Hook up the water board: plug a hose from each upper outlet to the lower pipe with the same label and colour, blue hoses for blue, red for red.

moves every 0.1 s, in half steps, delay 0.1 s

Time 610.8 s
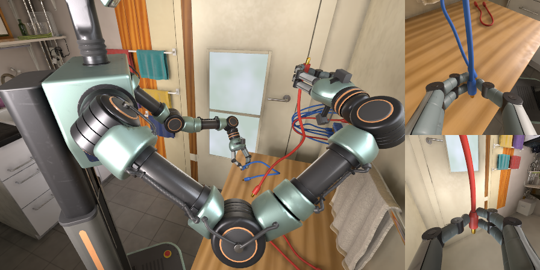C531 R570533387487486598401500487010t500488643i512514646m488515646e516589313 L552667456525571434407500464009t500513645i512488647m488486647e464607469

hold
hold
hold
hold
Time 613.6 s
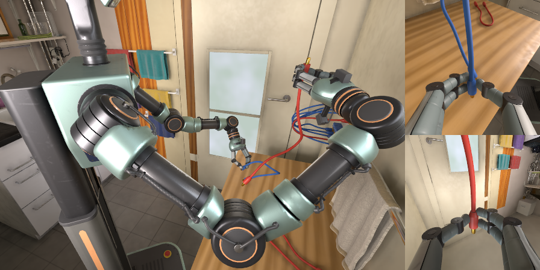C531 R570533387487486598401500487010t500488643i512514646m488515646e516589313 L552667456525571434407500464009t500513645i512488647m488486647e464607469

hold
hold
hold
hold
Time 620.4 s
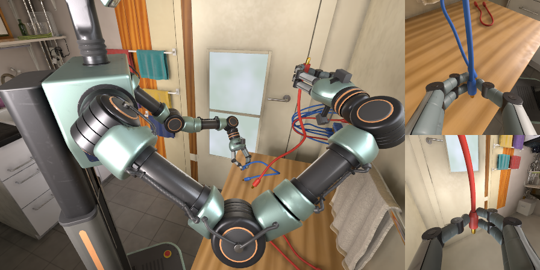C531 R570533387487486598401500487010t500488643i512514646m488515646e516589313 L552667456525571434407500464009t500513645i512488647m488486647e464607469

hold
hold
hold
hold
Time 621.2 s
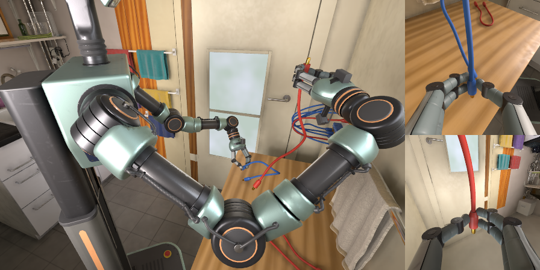C531 R570533387487486598401500487010t500488643i512514646m488515646e516589313 L552667456525571434407500464009t500513645i512488647m488486647e464607469

L492506498514502503500
L492508498516502504500
L489512497523504507500
L488514500527504510500
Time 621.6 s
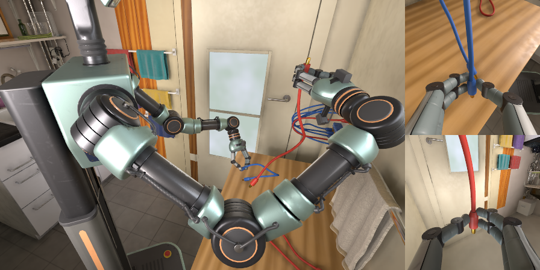C531 R570533387487486598401500487010t500488643i512514646m488515646e516589313 L551670456521580444406501466009t500513645i512488647m488486647e464608465

L489518497530504512500
L487520498532506511500
L489518497531506509500
L487516498531504509500
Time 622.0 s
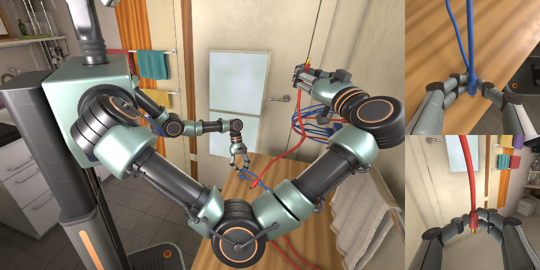C531 R570533387487486598401500487010t500488643i512514646m488515646e516589313 L549675456512592462405500470009t500513645i512488647m488486647e465608459

L488514500526504508500
L490512499521504508500
L493508500515502505500
L495506499511502503500
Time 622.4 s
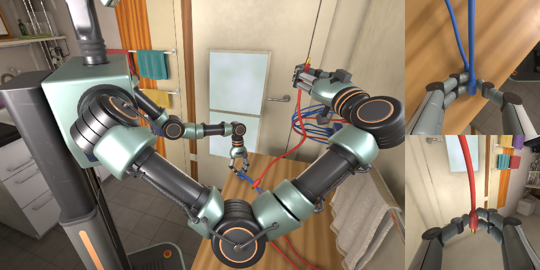C531 R570533386487486598401500487010t500488643i512514646m488515646e516589313 L547677456507597477404500472009t500513645i512488647m488486647e466607453

hold
L495502499503500501500t500471483i500523488m500525488
Lt500468480i500526486m500528486
L496502500t500466477i500528484m500530484
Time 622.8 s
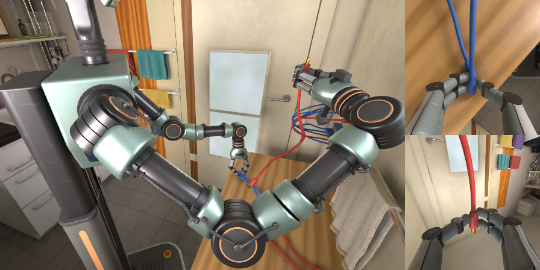C531 R570533387487486598401500487010t500488643i512514646m488515646e516589313 L547678456506598481404501472009t500513645i512488647m488486647e466608452

Lt500466478
hold
hold
hold
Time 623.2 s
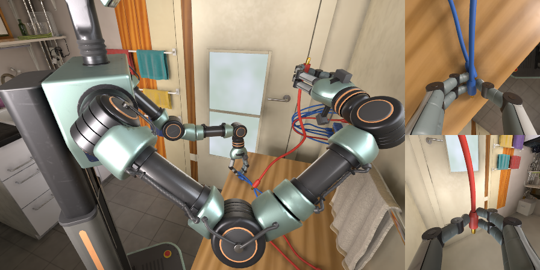C531 R570533387487486598401500487010t500488643i512514646m488515646e516589313 L547678456506598481404501472009t500512644i512488647m488486647e466608452

hold
hold
hold
hold
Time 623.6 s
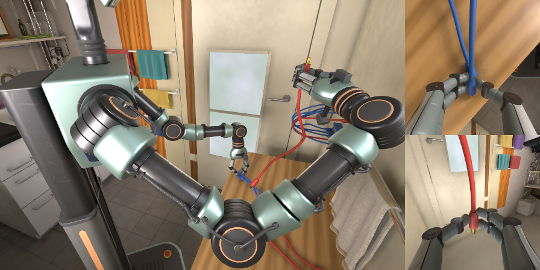C531 R570533387487486598401500487010t500488643i512514646m488515646e516589313 L547678456506598481404501472009t500512644i512488647m488486647e466608452

hold
hold
hold
hold
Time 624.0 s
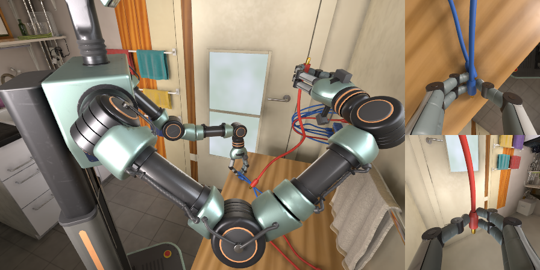C531 R570533387487486598401500487010t500488643i512514646m488515646e516589313 L547678456506598481404501472009t500512644i512488647m488486647e466608452

hold
hold
hold
hold
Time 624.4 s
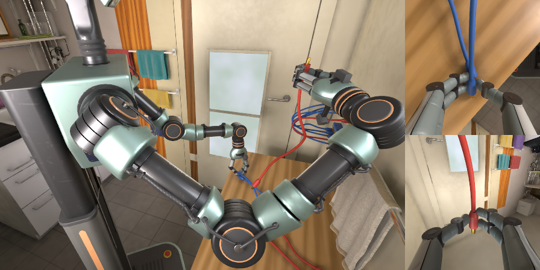C531 R570533387487486598401500487010t500488643i512514646m488515646e516589313 L547678456506598480404501472009t500512644i512488647m488486647e466608452

hold
hold
hold
hold
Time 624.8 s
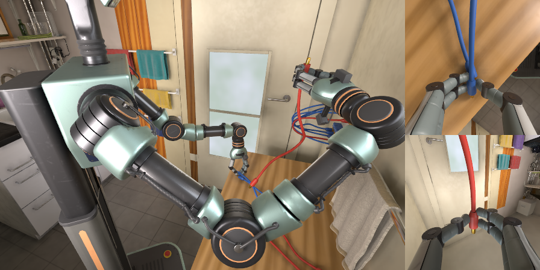C531 R570533387487486598401500487010t500488643i512514646m488515646e516589313 L547678456506598480404501472009t500512644i512488647m488486647e466608452

hold
hold
hold
hold
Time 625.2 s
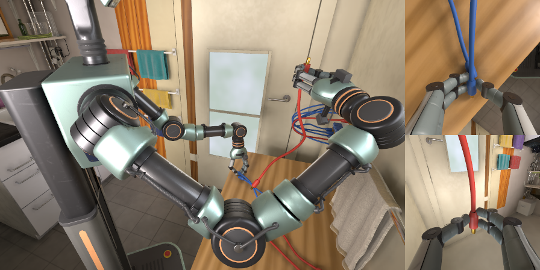C531 R570533387487486598401500487010t500488643i512514646m488515646e516589313 L547678456506598480404501472009t500512644i512488647m488486647e466608452

hold
hold
hold
hold
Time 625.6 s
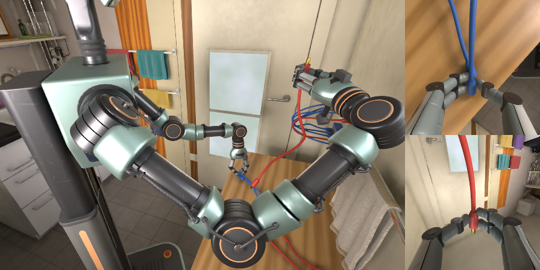C531 R570533387487486598401500487010t500488643i512514646m488515646e516589313 L547678456506598480404501472009t500512644i512488647m488486647e466608452

hold
hold
hold
hold
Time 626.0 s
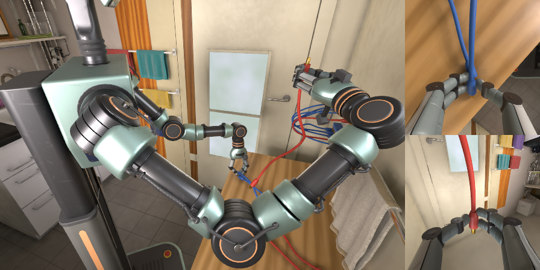C531 R570533387487486598401500487010t500488643i512514646m488515646e516589313 L547678456506598480404501472009t500512644i512488647m488486647e466608452

hold
hold
hold
hold
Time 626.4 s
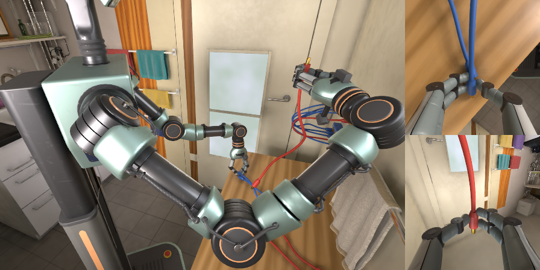C531 R570533387487486598401500487010t500488643i512514646m488515646e516589313 L547678456506598480404501472009t500512644i512488647m488486647e466608452

hold
hold
hold
hold
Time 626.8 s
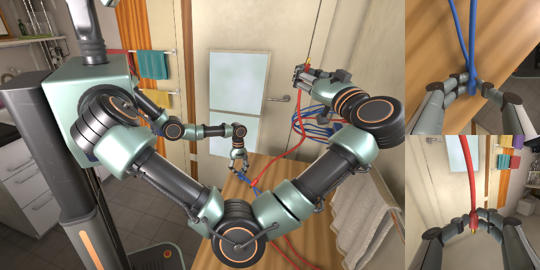C531 R570533387487486598401500487010t500488643i512514646m488515646e516589313 L547678456506598480404501472009t500512644i512488647m488486647e466608452

hold
hold
hold
hold
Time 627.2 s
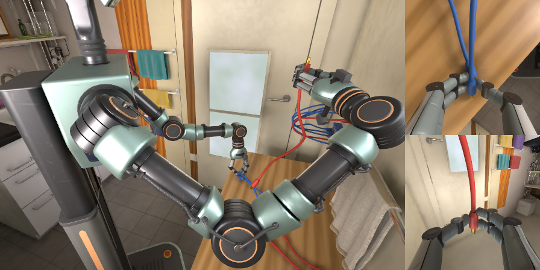C531 R570533387487486598401500487010t500488643i512514646m488515646e516589313 L547678456506598480404501472009t500512644i512488647m488486647e466608452

hold
hold
hold
hold
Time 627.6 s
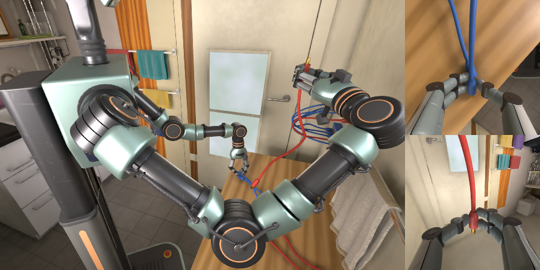C531 R570533387487486598401500487010t500488643i512514646m488515646e516589313 L547678456506598480404501472009t500512644i512488647m488486647e466608452

hold
hold
hold
hold
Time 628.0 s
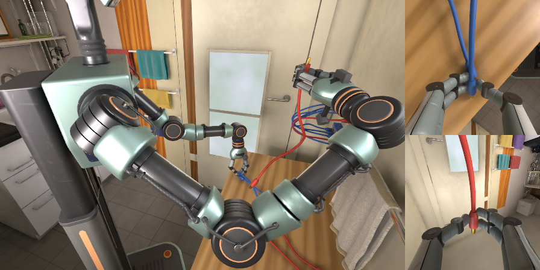C531 R570533387487486598401500487010t500488643i512514646m488515646e516589313 L547678456506598480404501472009t500512644i512488647m488486647e466608452

hold
hold
hold
hold
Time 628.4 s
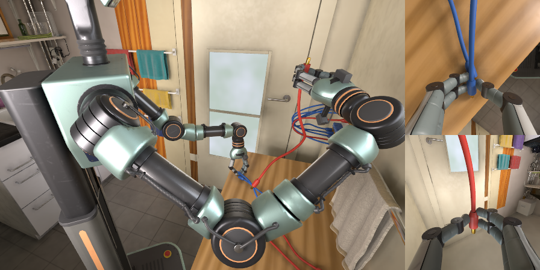C531 R570533387487486598401500487010t500488643i512514646m488515646e516589313 L547678456506598480404501472009t500512644i512488647m488486647e466608452

L500494504
L504488511
L515484526501500502500t500468480i500526486m500529486
L524486537504500502500t500473485i500522489m500524489
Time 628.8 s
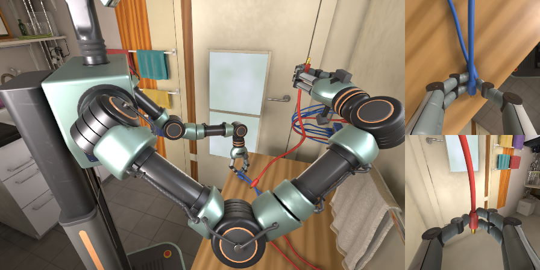C531 R570533386487486598401500487010t500488643i512514646m488515646e516589313 L548677459505598481404500472009t500513644i512488647m488486647e468606454

L533490543508500502500t500475487i500520490m500523490
L531494544513500502500
L526494540518500503500
L518494531522500506500
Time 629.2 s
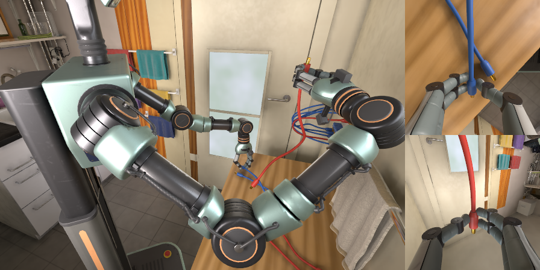C531 R570533387488486598401500487010t500488643i512514646m488515646e516589313 L555676467503599487404500472009t500513645i512488647m488485647e475598459

L507494516525502506500
L497496507525504506500
L485500498519506505500
L476496495510506501500
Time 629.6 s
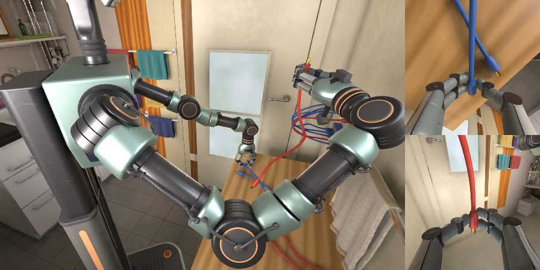C531 R570533387488486598401500487010t500488643i512514646m488515646e516589312 L557676470499600504403500474009t500513645i512488647m488485647e484585459

L463498492503506501500
L458496492500508500500
L462500490500510500500
L467502492500510500500
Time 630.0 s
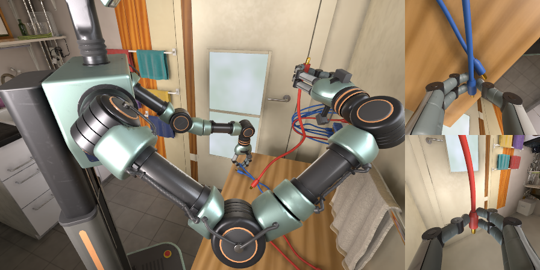C531 R570533387487486598401500487010t500488643i512514646m488515646e516589313 L549676468499600507402500480009t500513645i512488647m488485647e473601452

L474508492500508500500
L482514497500506500500
R497498502500502500500 L487520498t500473485i500522489m500524489
L488526500t500470482i500524488m500527487
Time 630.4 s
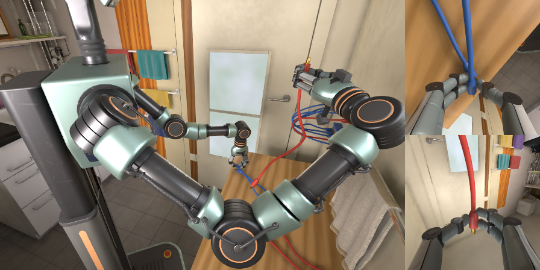C531 R570533386488486598401500487010t500488643i512514646m488515646e516589313 L547676467500600507401501484009t500513645i512488646m488486647e469605450

R498498504 Lt500467479i500526487m500529485
Lt500466478i500527487m500530484
hold
hold
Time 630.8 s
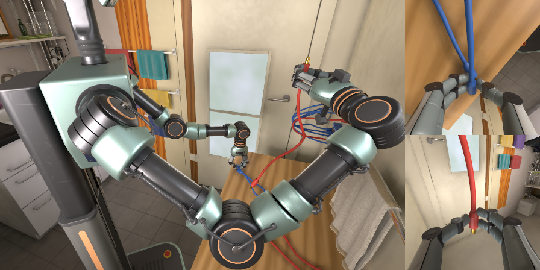C531 R570533386488486598401500488010t500488643i512514646m488515646e516589313 L547677467501600507401502484008t500513645i512489645m488486647e469605451

hold
hold
hold
hold
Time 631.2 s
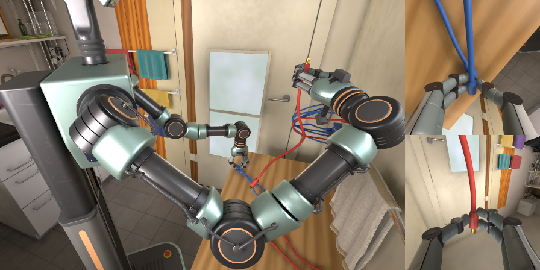C531 R570533387488486598401500488010t500488643i512514646m488515646e516589312 L548677468501600507401503484009t500513644i512488645m488486647e469605451

hold
L484522496
hold
hold
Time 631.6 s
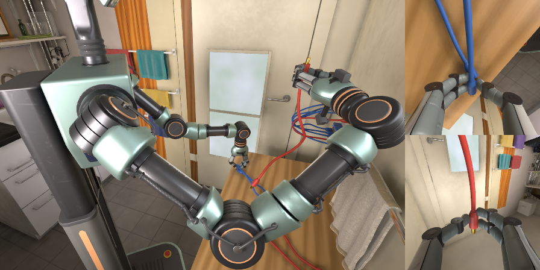C531 R570533387488486598401500488010t500488643i512514646m488515646e516589312 L548677468502600507401503484009t500512644i512488645m488486647e469605451

hold
hold
hold
hold
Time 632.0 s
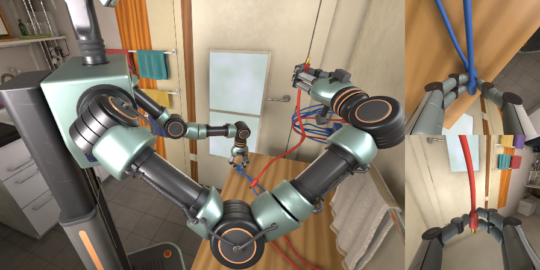C531 R570533386488486598401500488010t500488643i512514646m488515646e516589312 L548677468502600507401503484009t500512644i512488645m488486647e469605451

L486510497
L490500494
L495494496
L502488499
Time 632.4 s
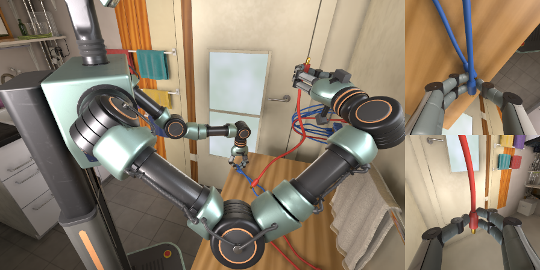C531 R570533387488486598401500488010t500488643i512514646m488515646e516589312 L547676467500600507401501484009t500513644i512488646m488486647e469605450

L513488502502496499500
L521490504501492497500t500471482i500524488m500526487
L527496503499490494500t500475487i500520491m500523490
L530496503498490489500
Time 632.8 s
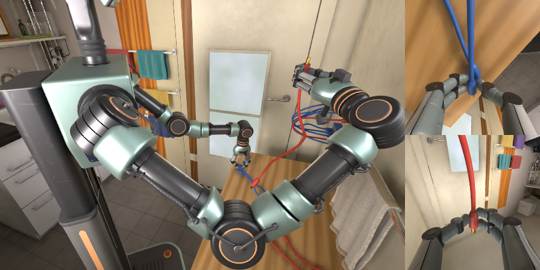C531 R570532387488486598401500488010t500488643i512514646m488515646e516589312 L551675467501600507402502480009t500513645i512488646m488486647e473601452

L529498502497492488500
L523500503496492489500
L515500502495492491500
L505500501496494493500
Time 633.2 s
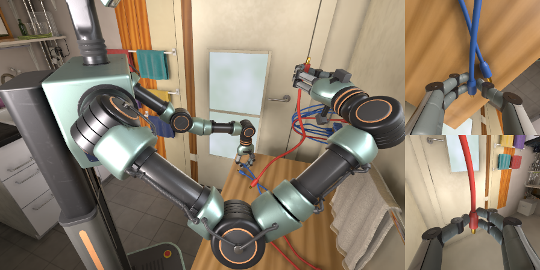C531 R570533387488486598401500488010t500488643i512514646m488515646e516589312 L557675467507600505404508474009t500513645i512488646m488486647e476598454

L503498501
hold
L497498499499500498500
hold
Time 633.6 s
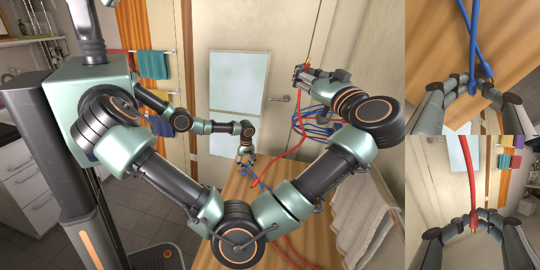C531 R570533387488486598401500488010t500488643i512514646m488515646e516589312 L558676467509599504404510473009t500513645i512488646m488486647e476598454

hold
hold
hold
L495498503
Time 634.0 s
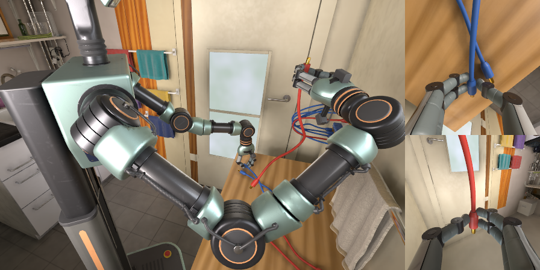C531 R570533387488486598401500488010t500488643i512514646m488515646e516589312 L558676467510599504404510472009t500513645i512488646m488486647e475599454

hold
hold
hold
hold
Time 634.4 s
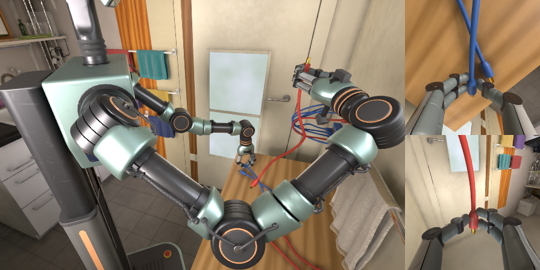C531 R570533387488486598401500488010t500488643i512514646m488515646e516589312 L558676468510599504404510472009t500513645i512488646m488486647e475599454

hold
hold
hold
L498504501
L501512502
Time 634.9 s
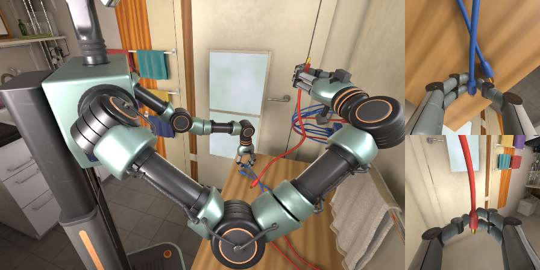C531 R570533387488486598401500488010t500488643i512514646m488515646e516589312 L558676468510599504404510472009t500513645i512488646m488486647e475599454

L502516503
L502514503
L499508503
L497502502
